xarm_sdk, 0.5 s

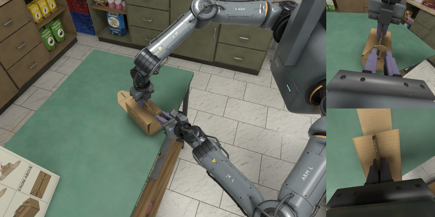R 625 -76 105, 9 -10 -99, -77 -63 0, 7. L 532 30 140, 60 -72 -34, -77 -64 0, 22. Base. Camera 504 636 919, 2 -64 -77, -100 -1 -2
right.set_servo_cartesian([624.8, -76.3, 105.0, -179.9, -7.7, -50.6])
right.set_gripper_position(68)
left.set_servo_cartesian([532.3, 30.4, 139.6, 179.3, -70.0, -49.4])
left.set_gripper_position(195)
base.move(0.0, 0.0, 0.0)

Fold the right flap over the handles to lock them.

right.set_servo_cartesian([624.3, -77.0, 103.5, -180.0, -7.8, -50.5])
right.set_gripper_position(0)
left.set_servo_cartesian([531.9, 31.6, 139.5, 179.4, -70.0, -49.4])
